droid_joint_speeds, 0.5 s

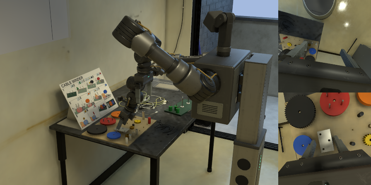R joints 84 -3 -109 74 -64 -25 -14, 607 5 49, 42 1 -91, 1 -100 0, 60. L joints 134 27 -111 135 -63 28 -162, 377 174 324, 0 0 -100, 0 100 0, 110. Torso joints 710. Base. Camera -341 1594 925, 44 -83 -34, -89 -46 0

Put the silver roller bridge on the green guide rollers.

[-0.04, 0.00, -0.02, -0.03, 0.04, -0.02, -0.03, 0.45, 0.00, 0.00, 0.00, 0.00, 0.00, 0.00, 0.00, 0.00, 0.000, 0.000, 0.000, 0.000]
